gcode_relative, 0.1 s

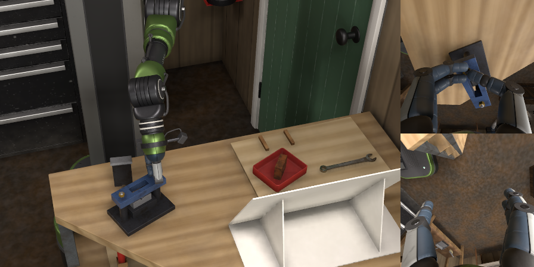R 660 -198 185, 0 0 -100, 100 0 0, 126, tips 0 -75 146, 12 74 147, -12 74 147. L 543 242 100, -1 0 -100, 95 30 -1, 0, tips 0 9 126, 12 -7 130, -12 -8 131. Base. Camera 1667 447 1285, -74 -6 -67, -8 100 0

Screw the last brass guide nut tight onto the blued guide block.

T2 G91 G1 X-0.3 Y-0.1 Z0.4 A0.0 B0.0 C0.0 S3.7
T2 M100 (thumb) 0.0 1.4 0.0
T2 M100 (index) 0.0 -1.2 0.1
T2 M100 (middle) 0.0 -1.1 0.1
